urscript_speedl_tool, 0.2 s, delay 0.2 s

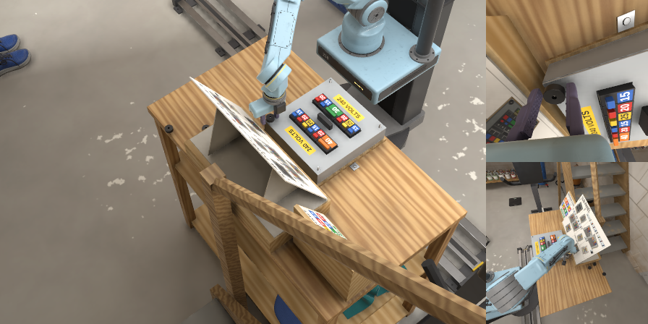R 2 1529 1143, -1 100 0, 88 1 47, 36. Base. Camera 1613, -5 84 54, 100 6 0

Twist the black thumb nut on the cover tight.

speedl(in_tool([0.013, -0.015, 0.000, 0.00, 0.00, -1.06]), a=5)
rq_move(130)
set_base([0.000, 0.000, 0.00])
